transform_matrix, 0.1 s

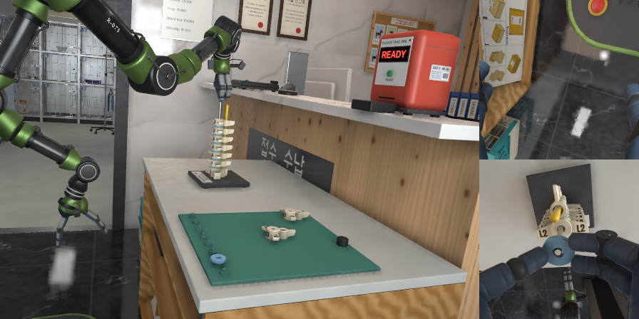R 613 206 1044, 11 3 -99, -4 -100 -4, 18, tips 0 -18 129, 12 16 131, -12 17 131. L 165 227 548, 24 2 -97, -97 -7 -24, 126, tips 0 75 145, 12 -74 147, -12 -74 147. Base. Camera 172 -1076 1118, 38 90 -21, 93 -36 9
right matrix: 0.994 -0.038 0.106 0.613 -0.042 -0.999 0.032 0.206 0.104 -0.036 -0.994 1.044; gripper: 0.018; thumb: 0.000 -0.018 0.129; index: 0.012 0.016 0.131; middle: -0.012 0.017 0.131
left matrix: 0.075 -0.967 0.243 0.165 -0.997 -0.073 0.017 0.227 0.001 -0.244 -0.970 0.548; gripper: 0.126; thumb: 0.000 0.075 0.145; index: 0.012 -0.074 0.147; middle: -0.012 -0.074 0.147
base: 0.000 0.000 0.000

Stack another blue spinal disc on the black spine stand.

right matrix: 0.994 -0.038 0.106 0.613 -0.041 -0.999 0.032 0.205 0.105 -0.036 -0.994 1.007; gripper: 0.003; thumb: 0.000 -0.014 0.127; index: 0.012 0.015 0.130; middle: -0.012 0.014 0.130
left matrix: 0.075 -0.967 0.243 0.165 -0.997 -0.072 0.019 0.227 -0.001 -0.244 -0.970 0.548
